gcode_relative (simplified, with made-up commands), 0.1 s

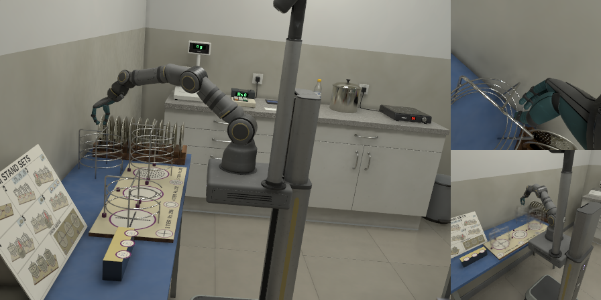R 638 -192 1029, -2 0 -100, 100 -5 -2, 15, tips 13 26 105, 18 53 106, 4 53 105. Base. Camera 206 1657 1511, -5 -96 -29, -99 2 10

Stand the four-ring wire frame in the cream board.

G4 P0
